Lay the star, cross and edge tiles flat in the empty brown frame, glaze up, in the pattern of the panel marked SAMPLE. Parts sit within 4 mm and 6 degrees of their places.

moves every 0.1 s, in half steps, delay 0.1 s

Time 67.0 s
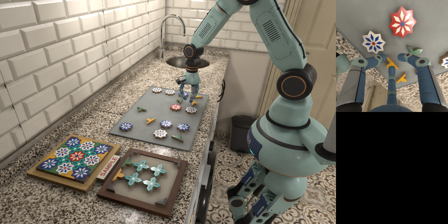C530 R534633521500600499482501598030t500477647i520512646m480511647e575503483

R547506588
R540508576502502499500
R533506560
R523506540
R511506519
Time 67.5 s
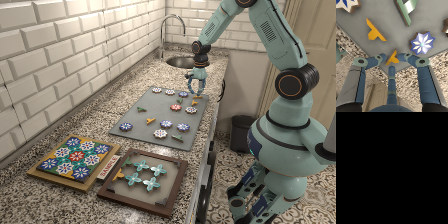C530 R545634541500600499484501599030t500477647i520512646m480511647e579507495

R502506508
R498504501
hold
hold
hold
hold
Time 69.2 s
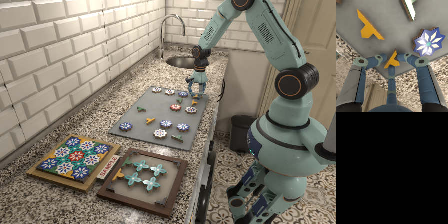C530 R546640541501600500484500599025t500480646i518511647m482510647e577510498

Rt500504500i496498500m504498500
Rt500501500i498499500m501499500
Rt500502499i496498498m504498498
Rt500504497i492496495m508496495
R500498500t500507496i489494494m511494494
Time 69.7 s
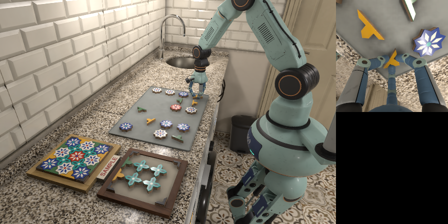C530 R546640541501600500484500599017t500484646i516508647m486508646e577510498

R500482500t500506497i490495495m510495495
R499464498
R494464485500488500500
R485474467500476500500
R475480450500468500500
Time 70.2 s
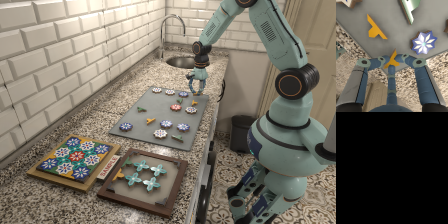C530 R545634539500600500478500597015t500485645i515508646m486507646e579507495

R471482438500464500500
R468486433500460500500
R468492433497460499500
R469496435497462499500
R468496433500462500500
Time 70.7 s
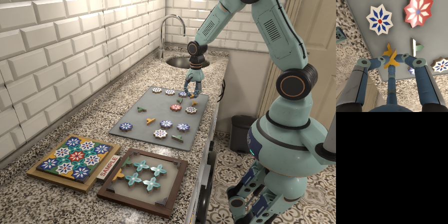C530 R537630523501600500446501584015t500485645i515508646m486507646e578502485

R468496433500462500500
R468496433498462501500
R467496431498460501500
R467498431498462501500
R468498433500462500500
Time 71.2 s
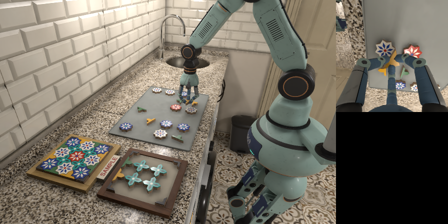C530 R528629504501600500419500559015t500485645i515508646m486507646e575501476

R469498435500462500500
R469498432498462501500
R468498433498462501500
R468498433500462500500
R468500433499460498500
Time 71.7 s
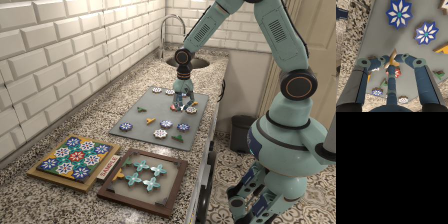C530 R519629487500600501404500527015t500485645i515508646m486507646e572500467

R467500431497460499500
R468500433498462501500
R468500433498462501500
R469502432500462500500
R469502432500462500500
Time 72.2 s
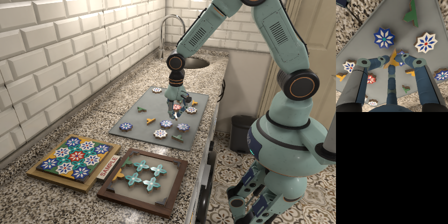C530 R510629468501600501400501490015t500485645i515508646m486507646e568502459

R469502432498460501500
R468500433498462501500
R469502435500462500500
R468502433500462500500
R468502433498462501500i490497496m510496496
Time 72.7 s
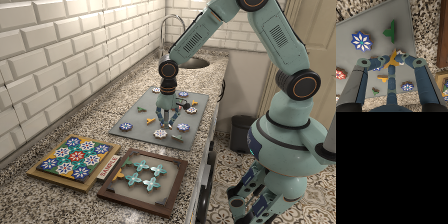C530 R501630450500600501411501455015t500485645i515508646m486507646e563505451

R468502433498460501500
R470504434498462501500
R469504432500462500500
R468504433500462500500
R469506435500462500500
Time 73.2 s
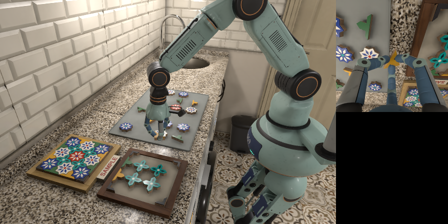C530 R493630432500600501433501426015t500486645i515508646m486507646e558511443

R469508435498462501500
R471508438498462501500
R476508447500464500500
R481508460500468500500
R486506471498474501500
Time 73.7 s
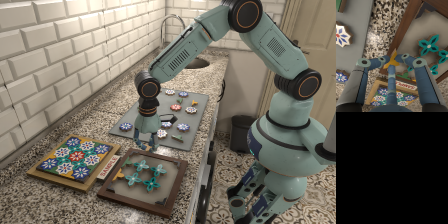C530 R485632416500600501462501408015t500486645i515508646m486507646e553518434

R494508485498486501500
R498508497
hold
hold
hold
hold
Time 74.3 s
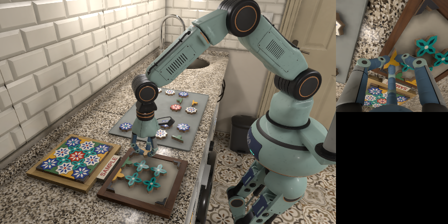C530 R483634413499600500470500405015t500486645i515508646m486507646e551520432

Ri490496495m511496494
hold
hold
R502502499
R502504499500498500500
R502506499
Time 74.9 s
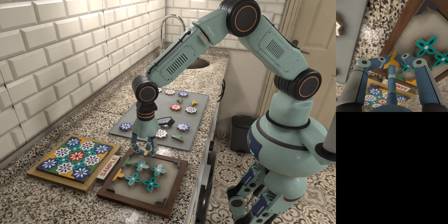C530 R484634413499600500470500404015t500486645i515508646m487507646e551520432

R502508499
R500510500
R500512500
R500510500
R500510500
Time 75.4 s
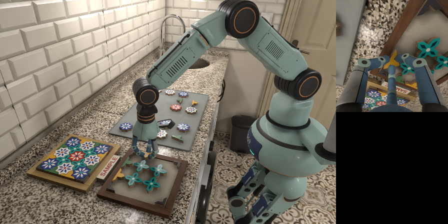C530 R484637413499600500471500404015t500486645i515508646m487507646e550521432

R500508500
hold
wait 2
Rt500502499i495498498m505498498
R501500502t500501500i499500500m501500500
Rt500498500i502501500m498501500
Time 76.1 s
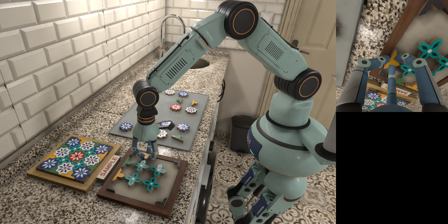C530 R484638413499600500471500404016t500485645i515508646m486507646e550522432

R500500504t500496500i503502500m497502500
R500500504t500497500
R500500504
Rt500499500m499501500
hold
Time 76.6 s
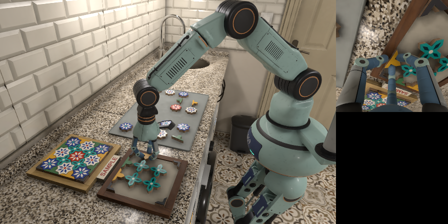C530 R484638414499600500471500404023t500482645i518510646m483509646e550522432

hold
hold
Rt500499500
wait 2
R500484500t500499500i501500500m499501500
R500470504
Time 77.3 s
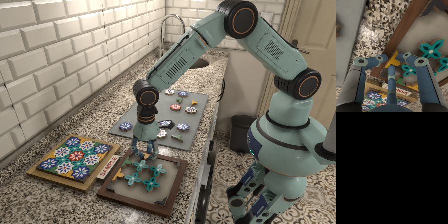C530 R484638414499600500471500404025t500480645i518510646m483510646e550522432

R496474525500502500500t500498501i501501500m498501500
R492486549500506500500t500498501
R485490576500508500500t500498501
R482490596500508500500
R481492606500508500500
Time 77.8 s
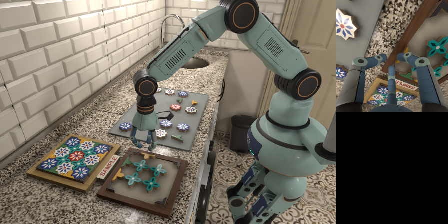C530 R482633424499600500468500405028t500478646i519511646m481511646e551519438

R480492609502508499500
R481496606502510499500t500499500
R481498606500510500500
R482498603500508500500
R479500607502508499500
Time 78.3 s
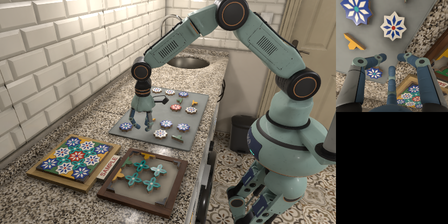C530 R477631453500600500460500408029t500477646i520511646m481511646e549520452

R481502606502508499500
R481504606501510502500
R480506604501510502500
R481508606500508500500
R483512598500508500500
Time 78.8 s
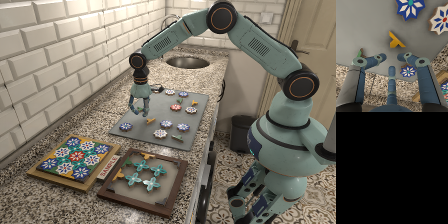C530 R472632481500600500453500412029t500477646i520511646m481511646e546526466

R484512584503508501500
R488510563503508501500
R493508543500506500500
R495508524
R498508508
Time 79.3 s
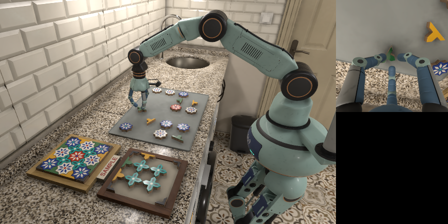C530 R469634502500600500447500415029t500477646i520511646m481511646e543535476

hold
hold
hold
hold
hold
R502508499
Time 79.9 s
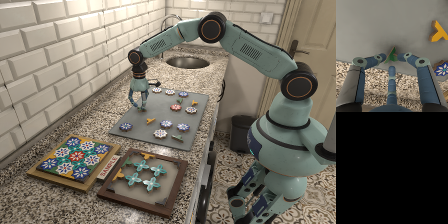C530 R469635503500600500447500415029t500477646i520511646m481511646e543536477

R502518499
R500524500
R498522501
R500514500
hold
